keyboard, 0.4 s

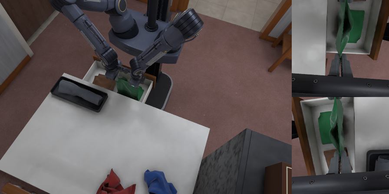R -123 1034 674, 10 99 7, -36 11 -93, 3. L -8 1034 628, -3 99 12, 37 -10 92, 3. Base. Camera 1940, 4 88 47, 100 -5 0

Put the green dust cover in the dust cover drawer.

R> a8 f30 s18 k2 j1 x3 L> a7 f29 s18 k2 j1 x3
